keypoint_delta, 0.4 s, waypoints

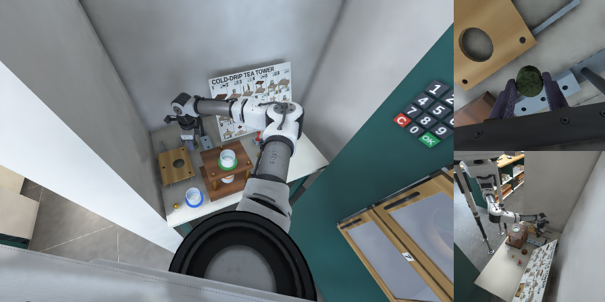R -157 638 507, 0 100 0, -1 0 100, 39. Base. Head 9 54. Camera 1448, 0 81 59, 100 0 0

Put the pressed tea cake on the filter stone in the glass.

R523410477501500505502500496 B500500500
